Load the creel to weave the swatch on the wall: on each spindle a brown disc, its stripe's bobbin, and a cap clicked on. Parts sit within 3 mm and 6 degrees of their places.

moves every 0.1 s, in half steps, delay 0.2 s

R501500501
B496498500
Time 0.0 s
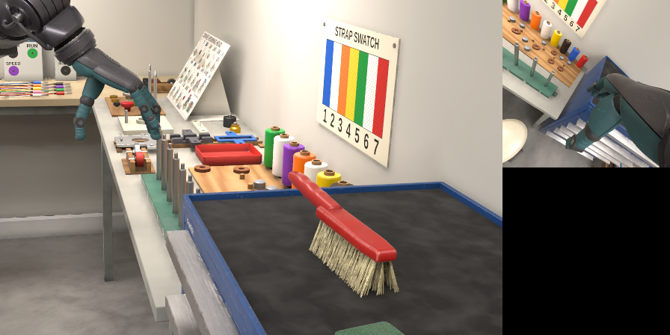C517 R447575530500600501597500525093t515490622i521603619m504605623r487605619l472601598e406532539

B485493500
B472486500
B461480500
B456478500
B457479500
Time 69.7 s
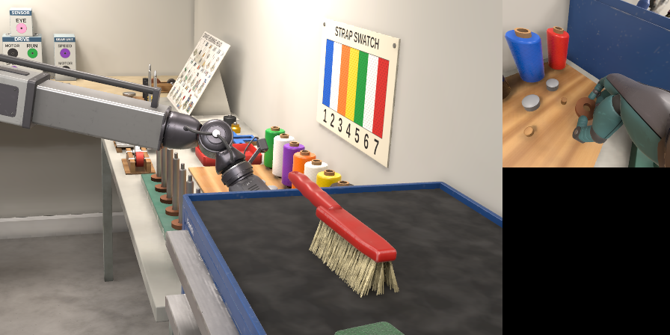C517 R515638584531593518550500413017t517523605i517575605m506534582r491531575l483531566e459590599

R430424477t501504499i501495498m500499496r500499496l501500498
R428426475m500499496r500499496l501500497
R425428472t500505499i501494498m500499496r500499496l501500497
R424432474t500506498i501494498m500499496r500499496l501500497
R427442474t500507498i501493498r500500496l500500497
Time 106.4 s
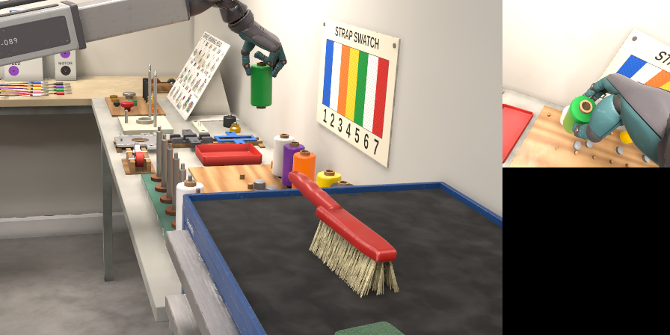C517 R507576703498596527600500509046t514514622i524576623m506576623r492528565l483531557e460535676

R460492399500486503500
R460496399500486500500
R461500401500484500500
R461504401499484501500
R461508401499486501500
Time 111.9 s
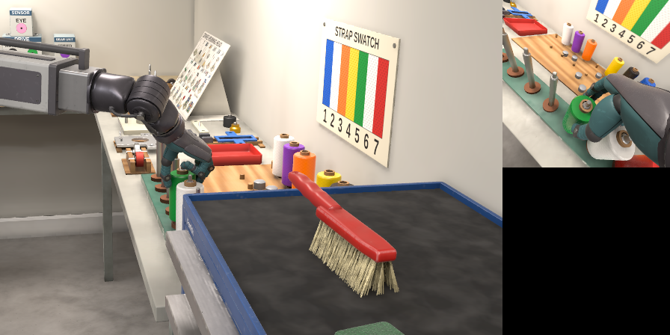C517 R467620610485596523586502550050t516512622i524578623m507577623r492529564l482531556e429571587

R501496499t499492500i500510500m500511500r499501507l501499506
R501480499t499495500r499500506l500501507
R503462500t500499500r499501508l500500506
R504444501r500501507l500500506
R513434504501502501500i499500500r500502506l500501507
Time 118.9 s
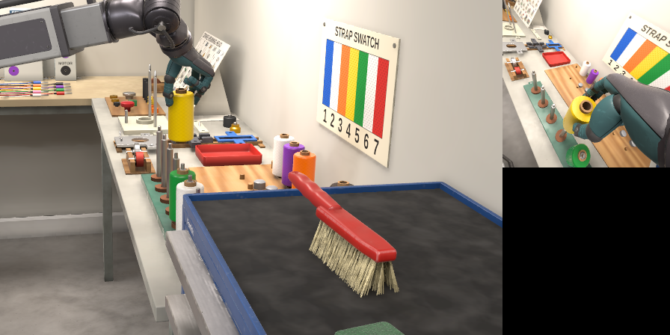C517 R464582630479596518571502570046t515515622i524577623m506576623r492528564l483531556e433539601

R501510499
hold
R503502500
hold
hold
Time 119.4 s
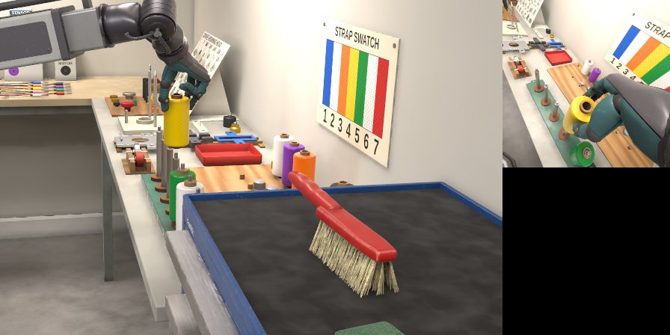C517 R462584630479596518571502571046t515515622i524577623m506576623r492528564l483531556e431542601

hold
R501508499
R501520499
R501526499
R501528499
R501530499
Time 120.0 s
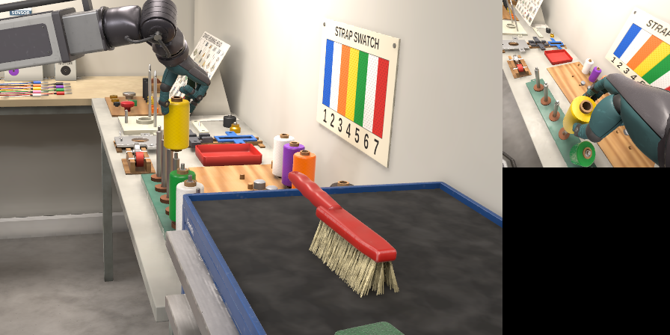C517 R462587630479596518571502571046t515515622i524577623m506576623r492528564l483531556e431544601

R500534500
R501548501
R503562500
R501574499
R501580499
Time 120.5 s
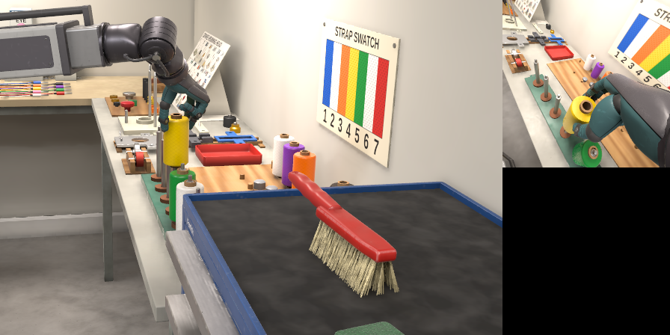C517 R462597630479596518571502571046t515515622i524577623m506576623r492528564l483531556e431552601

R501572499
R500558500t503524494
R500540500
R503524500
R503510500
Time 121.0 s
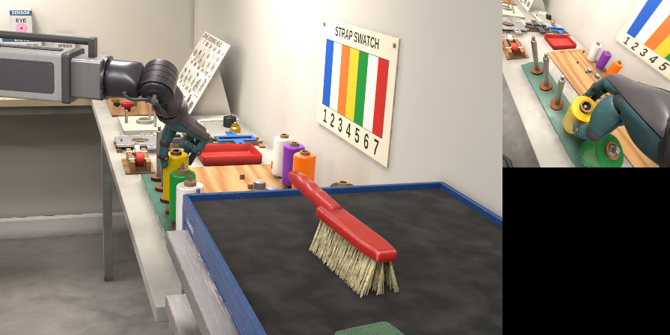C517 R462616630479596519571502571046t515515622i524577623m506576623r492528564l483531556e431568601

hold
R500502500
hold
Rt501518496i499491499m500491498
Rt500506499i500497499m500497499
R501504499t500499500i500501500m500501500r500500501
Rr500500501
Rt500499500r500500499
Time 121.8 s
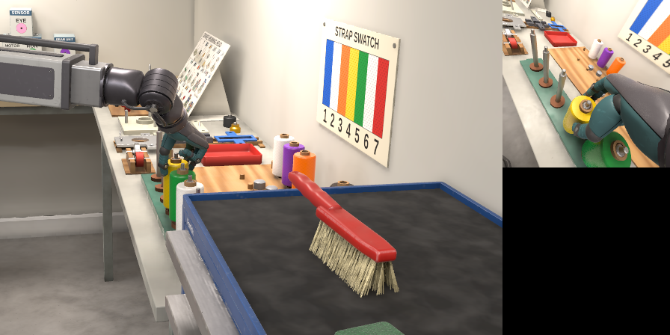C517 R462620630479596518571502571048t516514622i524578623m507577623r492528564l483531556e431570601

Rt500499500i500501500m500501500r500500499
Rt500497500i500503500m500503500
Rt500493500i500508500m500508500r500500503l500500503
R501498501t499492500i499510500m500510500l500500508
R501480501t499495500r499502507l500500507
R503460500t499499500i500503500r499501506l499501509
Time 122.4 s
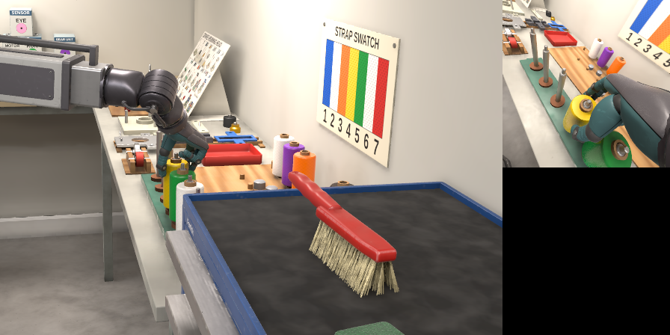C517 R462620630479596518571502571060t516508622i524584623m507583623r492528566l483530558e431571601

R507442501
R513434507r500501503l500501505
R535444522500504500500r500501503l501501503
R560460533500508500500r500501503
R580478545501512499500r499501503l500501502
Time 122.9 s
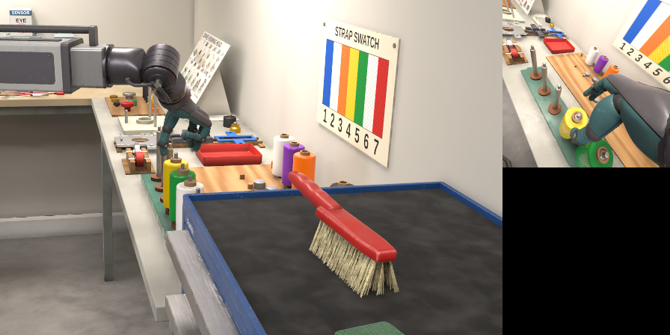C517 R464606631479596518571502570068t515506622i524589623m507589623r492530575l482531567e432561602

R590492552501514499500l500501502
R593502555501514499500
R593508555501514499500
R593514555501514499500
R593516552500514497500
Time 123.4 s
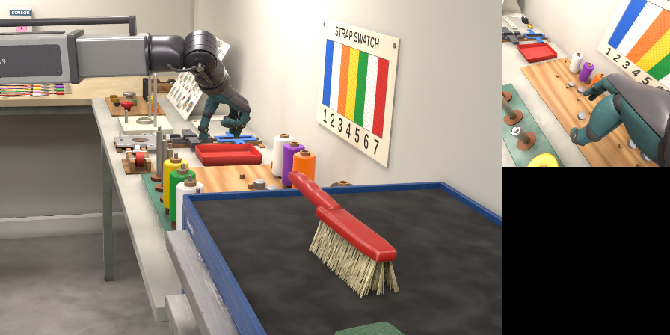C517 R487602645481596521579502562068t515506622i524589623m507589623r491531578l482532570e450556613

R593518552500514497500
R591518553501514499500
R591520553501514499500
R591522553500514497500
R586524550501514496500
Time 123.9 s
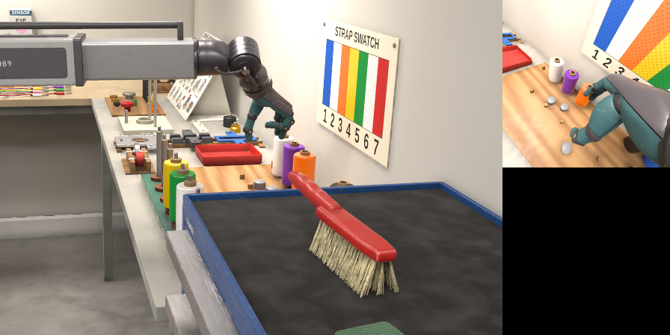C517 R512607660484596523586502551068t515506622i524589623m507589623r491531578l482532570e471559627

R582524546501512496500
R563526536501508499500
R544526524500506500500
R523522512
R507518501
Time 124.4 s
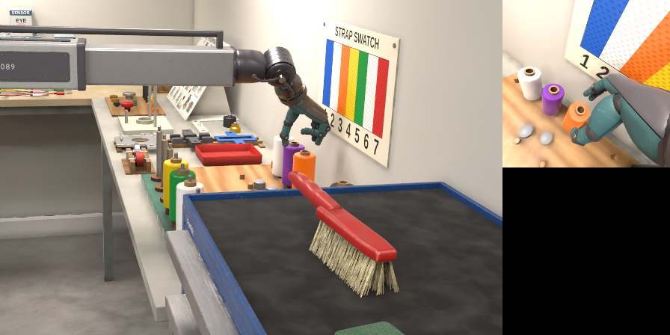C517 R533613672487596525590501543068t515506622i524589623m507589623r491531578l482532570e490565640

R501510499
R501506499
hold
R499500499
hold
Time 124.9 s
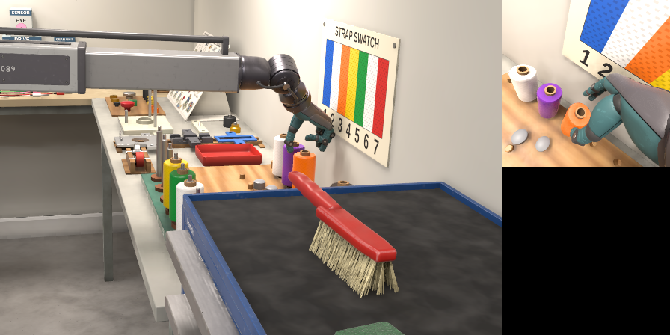C517 R535617673488596525591501542068t515506622i524589623m507589623r491531578l482532570e493568642

hold
R500518500t500502500m500498500
R500536500t500505500i500497500m500495500
R500538500
R501530499t500504500i500496500m500495500
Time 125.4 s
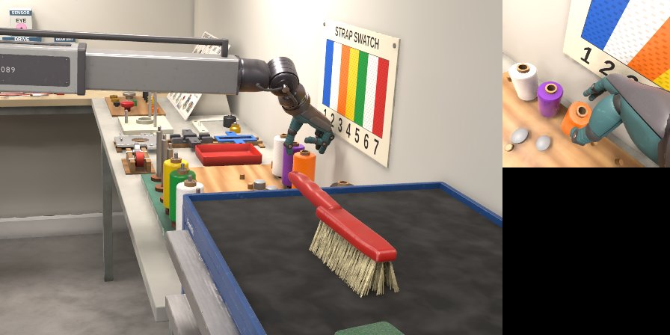C517 R535619673488596525591501542067t515506622i524589623m507588623r491531578l482532570e493570642

R501518499i500495500m500495500
R501508499t500502500i500495500m500495500
R500502500t500502500i500495500m500495500
Rt500503500i500495500m500495500
Rt500503500i500495500m500495500
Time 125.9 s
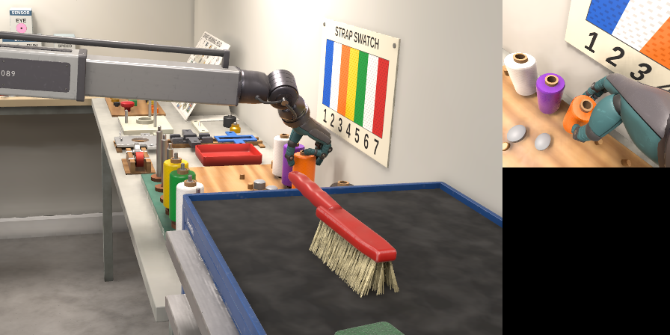C517 R535625673488596525591501542054t515512622i524582623m506580623r491531578l482532570e493576642

Rt500504500i500495500m500498500
Rt500499500i500495500m500501500
Rt500505499i500498500m500497499r500500499
Rt501515497i499494499m500492498r501499496l501500498
Rt502524495i499491499m499488497l502499496
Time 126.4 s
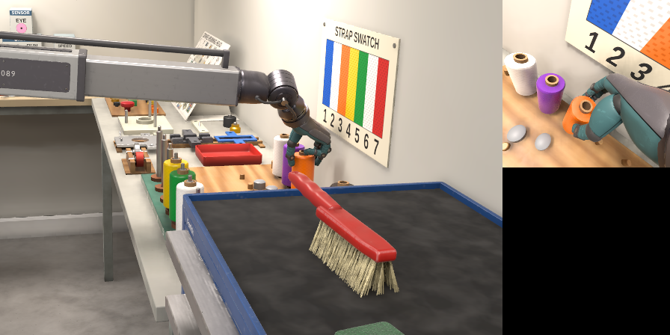C517 R535625673488596525591501542049t515512623i524576623m506577623r491531578l482532570e493576642

R501492499t502524495i498489499m499488497r500499496
R500480497t502524495i499487499m500487497r500499496l502499496
R499462499m500487497r500499496l501499496
R494446497500498500500t502524494i499487498r500499496l501499496
R476432493500494500500r500499496l501499496
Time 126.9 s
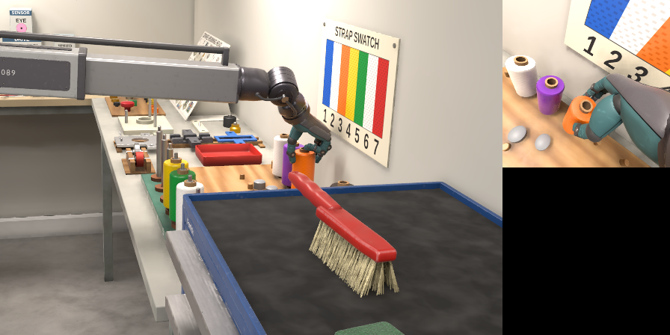C517 R535622673488596525591501542046t515515622i524576623m506575623r492530574l483531565e493574642

R455428485500490500500i498488498r500499496l501500497
R435432480500484500500
R422442475500482500500r500499496l500500498
R415450474501482501500
R413456474500480503500r500500496l500501498
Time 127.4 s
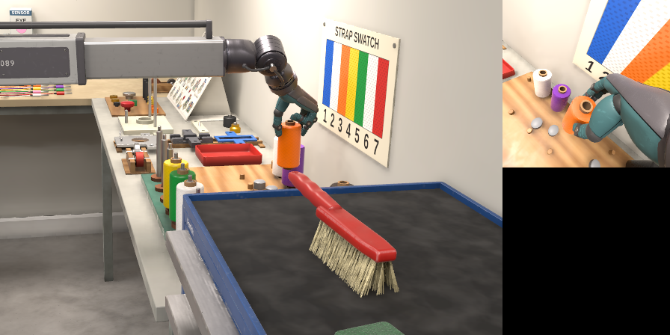C517 R523604670486596523587500550045t515515622i524576623m506575623r492529569l484530560e485559638

R413460474500480503500
R410462471500480503500
R407464471500480503500r500500497
R408466472499482501500
R408466472500482503500
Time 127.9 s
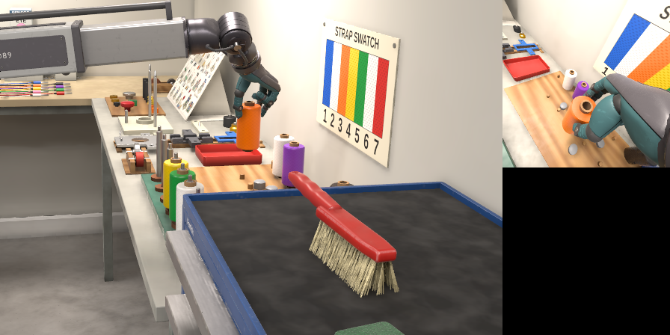C517 R499593662482596520576501565045t515515622i524576623m506575623r492529566l483531557e466549629

R408468472500480503500
R408470472500480503500
R408472472500480503500
R415476474500482503500
R425484478500486503500
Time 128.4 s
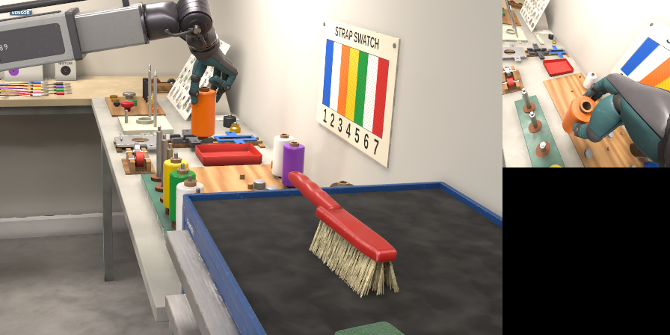C517 R473584655478596516564501577045t515515622i524576623m506575623r492528565l483531557e446542622

R446496482
R468508490
R487514496
R497514497
R501508499
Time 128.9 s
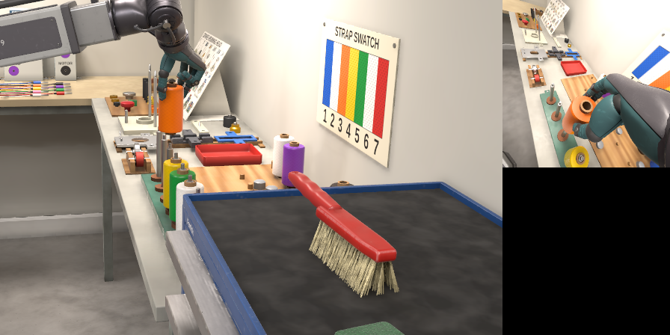C517 R457583650476596515558502582045t515515622i524576623m506575623r492528565l483531557e432540617

R503504500500498500500
hold
hold
hold
R503510497
R506520497
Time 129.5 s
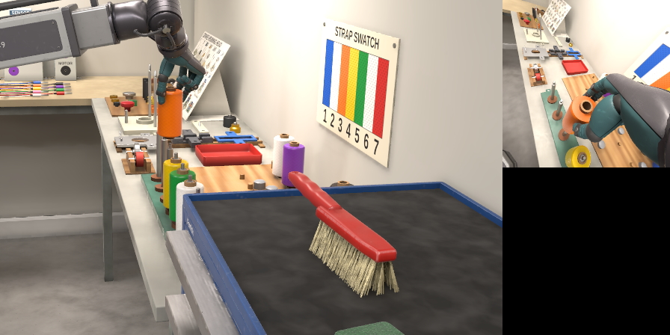C517 R457584650476596514557502582045t515515622i524576623m506575623r492528565l483531557e432542617

R504526499
R503528500
R501530499
R500534500499500499500
R499548501497500497500
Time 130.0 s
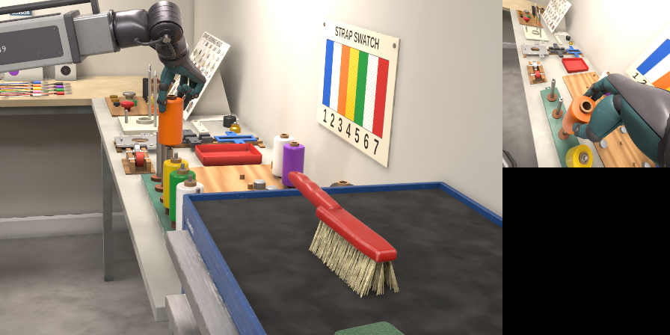C517 R458590650476596514557502582045t515515622i524576623m506575623r492528565l483531557e432546617

R497562500499500496500
R499574499
R501580499
R503572500
R501558499
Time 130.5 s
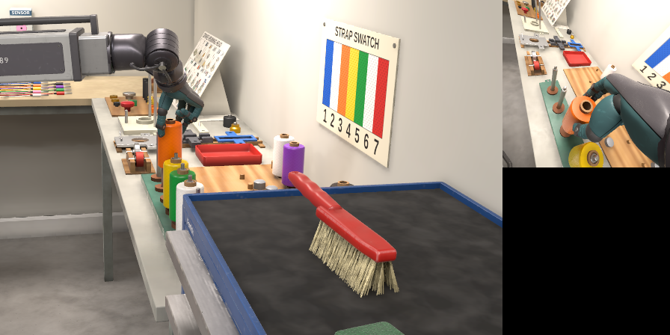C517 R457605650478597514557501582045t515515622i524576623m506575623r492528565l483531557e430559617

R501540499
R500526500
hold
R501502499
hold
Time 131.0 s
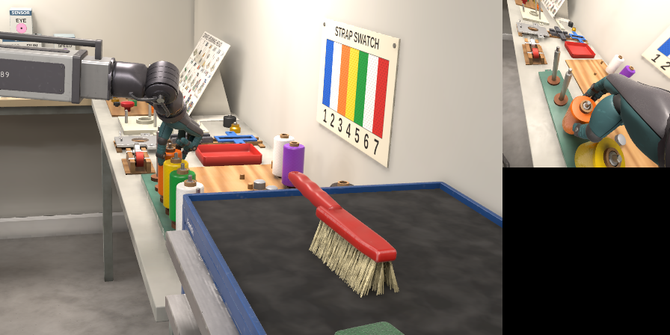C517 R457620650478597514557501582045t515515622i524576623m506575623r492528565l483531557e430570617

hold
R501504501t501518496i499491499m500491497
Rt500506499i500497500m500497499r500500499
Rt500499500i500501500m500501500r500499500
R501504499r499500500
Rt500499500i500501500m500501500r500500499
Rt500499500m500501500r500501500
Rt500497500i500503500m500503500
R501498501t500494500i500507500m500508500r500500503l500500503
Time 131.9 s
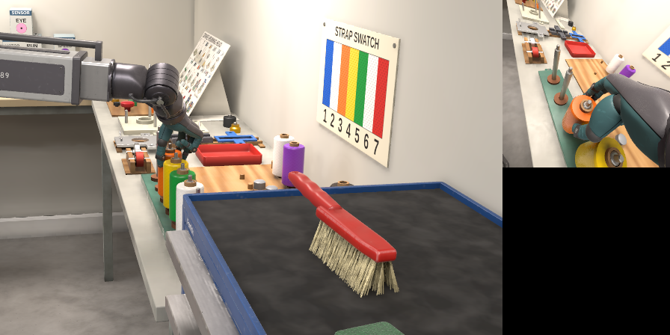C517 R457620650478597514557501582049t515513622i524578623m506577623r492528565l483531557e430571617

R501480501t500492500i500510500m500511500l499500505
R501460499t500495500r499502509l499501510
R504444501500502500500l500500506
R510438507
R528444523501506501500t500501500r500501503l500500505
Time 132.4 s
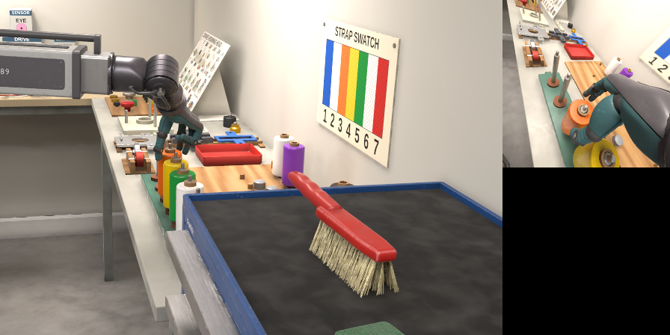C517 R457614650478597514557501582068t515505622i524588623m506588623r492529572l482531564e430567617

R548458543501512501500r500501503
R564476557500516500500
R574488567501520499500l500501502
R577498570503522500500
R577504570503522500500l500501501
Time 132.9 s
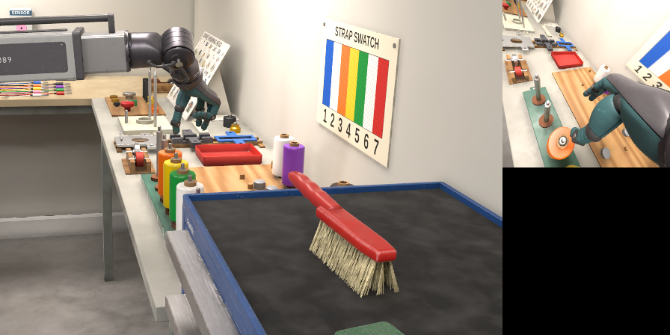C517 R469603661479597515565502576067t515506622i524589623m506589623r492531578l482531569e437557625

R579508569501522499500
R577512570501522499500
R576514569501522499500
R577516567501522499500
R576516569501522499500
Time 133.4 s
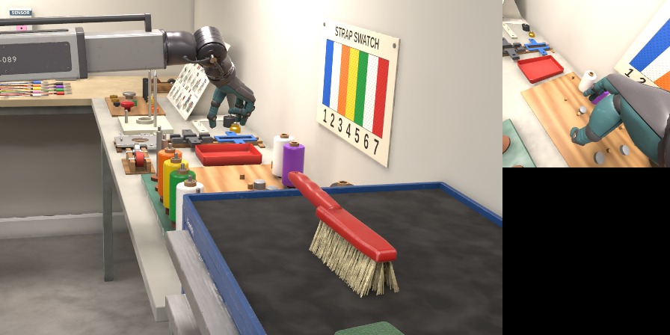C517 R490604680482596520579502561067t515506622i524589623m506589623r492531578l482532570e453557642

R576518569501520499500
R574520567500520497500
R576520569501522499500
R571522564501522499500
R566524559501518499500
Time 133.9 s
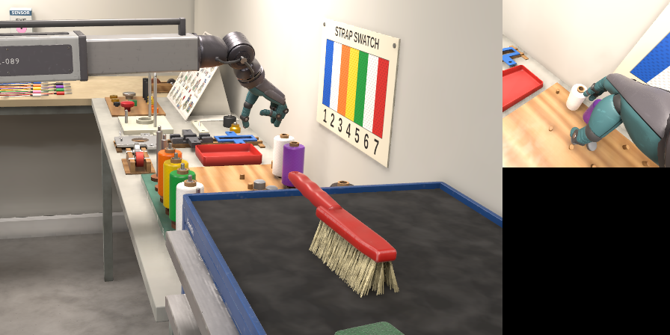C517 R511609700487596524590501544067t515506622i524589623m506589623r492531578l482532570e469561662

R552524544501512499500
R534524529
R517520511500502497500
R504514501
R501510499
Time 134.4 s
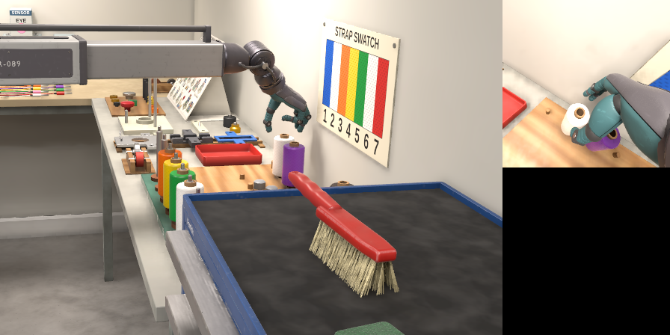C517 R524615713490596526594501534067t515506622i524589623m506589623r492531578l482532570e481566677

hold
R500502497
hold
hold
R501500499
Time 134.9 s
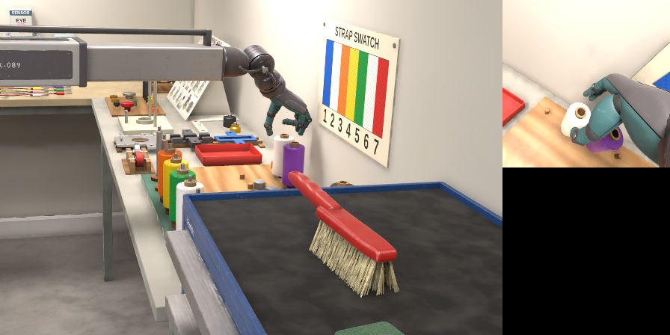C517 R525617713491596526594500534067t515506622i524589623m506589623r492531578l482532570e481569677

R501502499t500502500m500498500
R501518499t500505500i500497500m500495500
R501534499
R501536499t500504500i500496500m500495500
R501530499i500496500m500495500
R501518499i500495500m500495500
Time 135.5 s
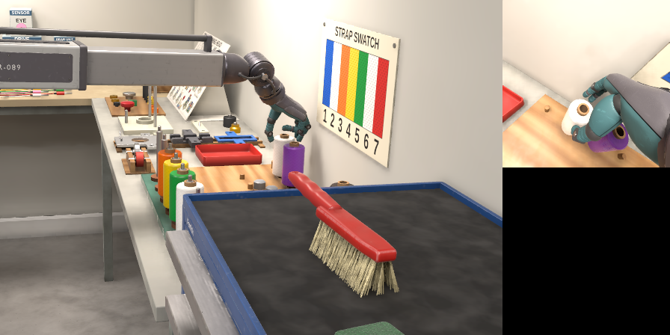C517 R525622713491596526594500534060t515510622i524586623m506584623r492531578l482532570e481572677

R500508500t500502500i500495500m500495500
Rt500503500i500496500m500495500
Rt500503500i500496500m500495500
Rt500504500i500495500m500498500
Rt500499500i500495500m501500500
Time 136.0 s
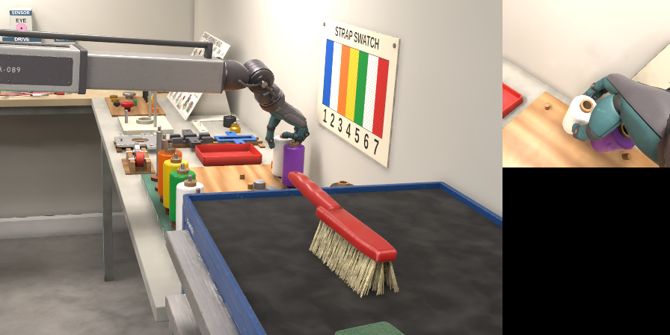C517 R525625713491596526594500534050t515513622i524579623m506578623r492531578l482532570e481576678

R500500497t500501500i500499500m500498500
Rt501511498i499496500m500494499r500499498l501500499
Rt502521495i499493499m500490497r500499496l501499496
R501498499t502525494i499489499m500488497l502499496
R501490499r500499496l502499496
R501480499t501524494i499487498m499486496r500499496l502500496
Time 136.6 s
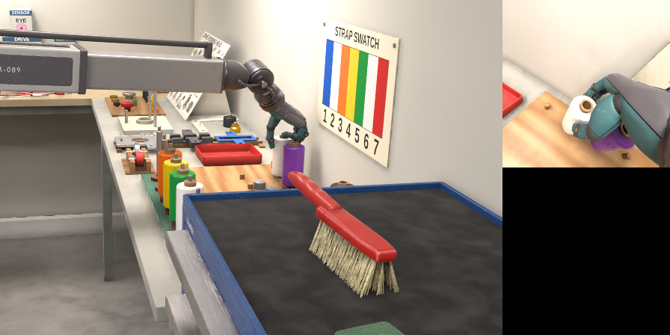C517 R525625713491596526594500534047t515515622i524577623m506576623r492531577l482532569e481576677

R499462499r500499496l501500496
R494444494500498500500r500499496l501499496
R476432484500492500500r500499496l500499496
R456428473501486501500
R440432461501480501500r500499496l500500498
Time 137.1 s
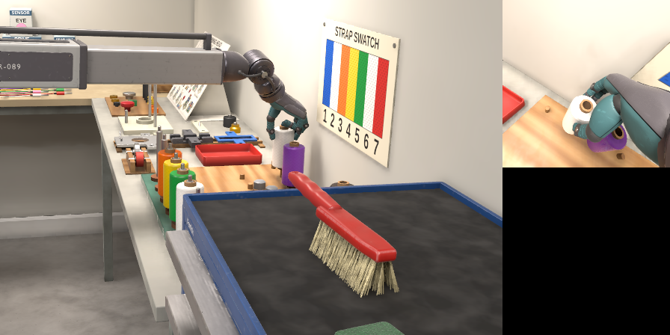C517 R524618712491596525594500534045t515515622i524576623m506575623r492530571l484531562e481569677

R430442454500476500500r500499496l501501498
R421448451499474501500
R418456451500476503500r500500497l500501499
R418460448500476503500
R418462448500474503500
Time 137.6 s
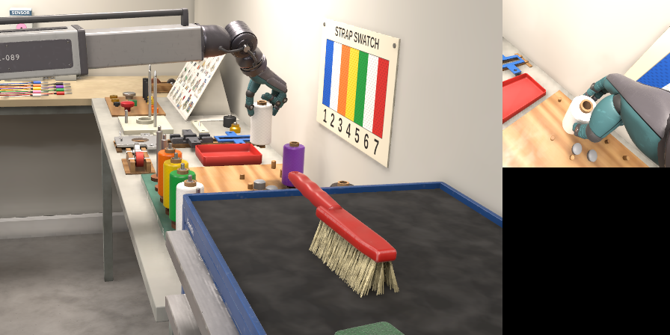C517 R507600702486596523586500551045t515515622i524576623m506575623r492528566l484531557e469555665

R417466450500474503500r500501497
R416468448499474501500
R416468448499474501500
R414468447500474503500
R416468448500476503500
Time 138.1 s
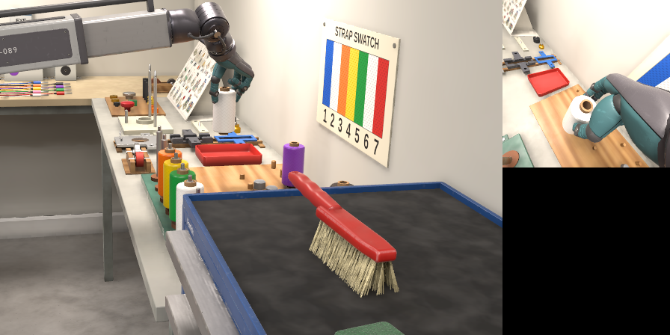C517 R484590689481596519572501570045t515515622i524576623m506575623r492529564l483531557e452546650

R416472448500476503500
R421476451500478503500
R431484455499482501500
R451494467499488501500
R469506480
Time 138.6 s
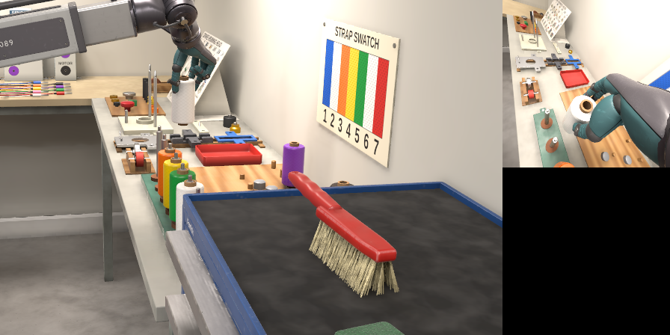C517 R460582675477596514555501584045t515515622i524576623m506575623r492529564l483531556e436540637

R487514490
R499514496
R501510499
hold
hold
